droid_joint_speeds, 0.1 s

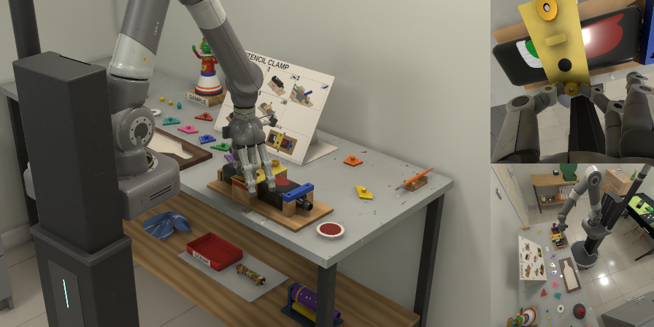R joints 2 16 -13 137 -1 32 85, 409 -84 97, 0 0 -100, -41 -91 0, 26, tips 0 -27 175, 30 104 173, 0 22 177, -30 104 173. Torso joints 754. Base. Camera -866 -1134 950, 69 57 -45, 63 -77 -1

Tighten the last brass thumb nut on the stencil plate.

[0.00, 0.00, 0.00, 0.00, 0.00, 0.00, 0.00, 0.76, 0.000, -0.020, 0.006, 0.000, 0.000, 0.000, 0.000, 0.000, 0.000, 0.000, 0.000, 0.000, 0.000, 0.000, 0.000, 0.00]
